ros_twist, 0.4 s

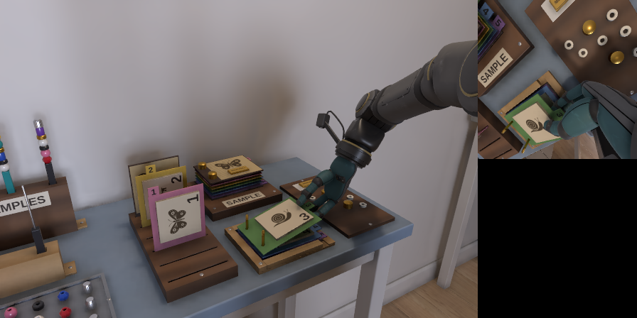R 462 -137 53, 4 95 -30, 3 -30 -95, 11, tips 13 27 104, 17 50 105, 4 50 105. Base. Camera 48 268 399, 77 -50 -40, -55 -84 -2

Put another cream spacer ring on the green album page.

twist: {linear: {x: -0.006, y: -0.063, z: -0.002}, angular: {x: -0.46, y: 0.06, z: 0.00}}
gripper: {position: 0.010}
thumb: {thumb_x: 0.000, thumb_y: 0.000, thumb_z: 0.000}
index: {index_x: 0.000, index_y: 0.000, index_z: 0.000}
middle: {middle_x: 0.000, middle_y: 0.000, middle_z: 0.000}
cmd_vel: {linear: {x: 0.000, y: 0.000}, angular: {z: 0.000}}
